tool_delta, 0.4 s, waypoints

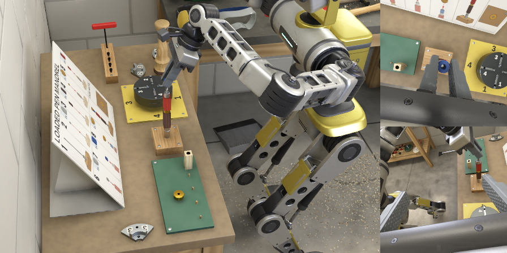R -19 755 1430, 37 54 -76, -92 11 -37, 110. L -38 908 1209, -44 89 -9, -20 0 98, 16. Base. Camera 1146, 2 66 75, 100 -3 0

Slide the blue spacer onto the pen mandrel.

R500500500 L492500517500500500484 B500500500
